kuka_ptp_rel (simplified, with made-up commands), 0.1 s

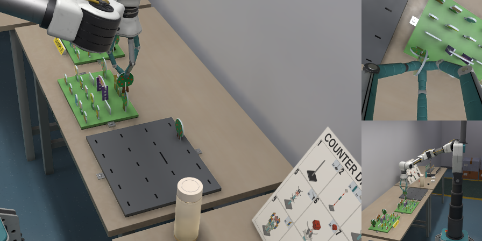R joints 67 27 -89 93 71 -81 -16, 571 -60 133, -3 3 -100, 14 99 3, 0, tips 0 -7 198, 3 3 198, -4 3 198. Torso joints 468. Base. Camera -99 -1442 1124, 43 67 -60, 86 -50 5

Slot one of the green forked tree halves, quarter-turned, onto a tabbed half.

PTP_REL {A1 -0.19, A2 0.02, A3 -0.09, A4 -0.01, A5 -0.17, A6 0.16, A7 0.03}
GRIP(43.2)
